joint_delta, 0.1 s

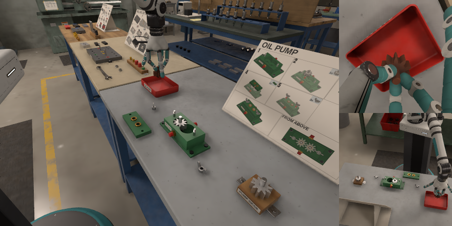R joints -36 60 61 -1 59 23, 633 410 108, 0 0 -100, 97 24 0, 6, tips 0 -11 146, 95 -31 143, 7 10 147, -6 9 146, -100 -33 140. Torso joints 750. Base. Camera 422 -411 432, 26 78 -57, 95 -31 0

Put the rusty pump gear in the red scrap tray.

R504527488506486497494t500515490i500500500m491487491r509488491l500500500 B500500500
